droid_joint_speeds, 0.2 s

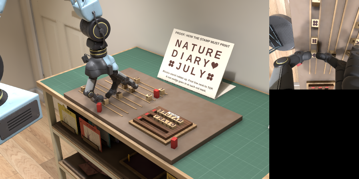R joints 2 29 -9 136 16 14 -9, 502 -87 41, 4 -2 -100, 95 -30 4, 11, tips 0 -20 159, 30 121 160, 0 15 161, -30 125 157. Torso joints 540. Camera -443 -854 695, 74 49 -46, 53 -84 -5

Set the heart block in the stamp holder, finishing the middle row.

[0.00, 0.00, 0.00, 0.00, 0.00, 0.00, 0.00, 0.94, 0.000, 0.000, 0.000, 0.000, -0.020, 0.020, 0.000, 0.000, 0.000, 0.000, -0.030, 0.025, 0.000]
